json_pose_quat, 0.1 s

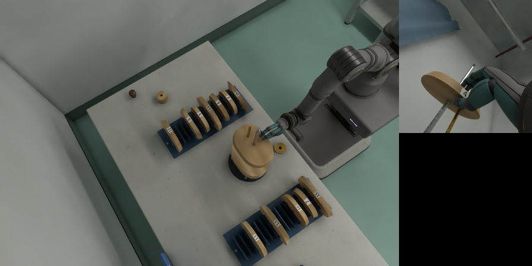R 550 -5 230, 99 -1 -14, 14 2 99, 26, tips 13 19 104, 18 57 105, 3 59 105. Base. Camera 898 231 1302, -15 -33 -93, -84 54 -6
{"arm": {"position": [0.550, -0.005, 0.230], "rotation": [0.471, 0.532, 0.537, 0.454], "gripper": 0.026, "thumb": [0.013, 0.019, 0.104], "index": [0.018, 0.057, 0.105], "middle": [0.003, 0.059, 0.105]}, "base": [0.000, 0.000, 0.000]}

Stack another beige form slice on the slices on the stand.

{"arm": {"position": [0.549, -0.005, 0.176], "rotation": [0.435, 0.562, 0.560, 0.426], "gripper": 0.025, "thumb": [0.013, 0.020, 0.104]}}
